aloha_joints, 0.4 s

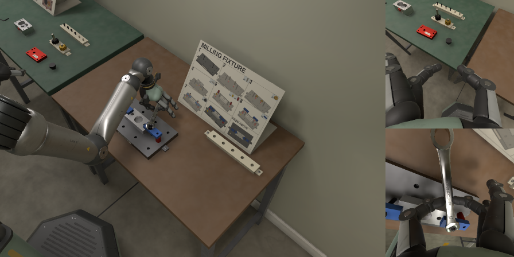R joints 22 9 -9 81 15 -101 68, 594 -301 77, 3 -15 -99, 20 -97 15, 11, tips 0 -17 129, 23 78 145, 0 12 132, -23 78 145. L joints -28 20 -11 135 27 -58 95, 459 289 175, 75 14 -64, 18 -98 -1, 30, tips 0 24 145, 23 -101 131, 0 -23 146, -23 -100 132. Torso joints 935. Base. Camera -146 -821 1158, 53 26 -81, 43 -90 0
[-0.480, 0.340, -0.190, 2.363, 0.473, -1.006, 1.650, 0.24, 0.000, 0.024, 0.145, 0.023, -0.101, 0.131, 0.000, -0.023, 0.146, -0.023, -0.100, 0.132, 0.386, 0.155, -0.151, 1.409, 0.261, -1.756, 1.192, 0.09, 0.000, -0.017, 0.129, 0.023, 0.078, 0.145, 0.000, 0.012, 0.132, -0.023, 0.078, 0.145, 0.935, 0.000, 0.000, 0.000]

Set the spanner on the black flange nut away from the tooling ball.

[-0.481, 0.340, -0.190, 2.363, 0.474, -1.006, 1.649, 0.24, 0.000, 0.024, 0.145, 0.023, -0.103, 0.128, 0.000, -0.023, 0.146, -0.023, -0.104, 0.128, 0.411, 0.167, -0.147, 1.367, 0.325, -1.761, 1.279, 0.00, 0.000, -0.009, 0.126, 0.023, 0.077, 0.145, 0.000, -0.003, 0.121, -0.023, 0.078, 0.145, 0.936, 0.000, 0.000, 0.000]
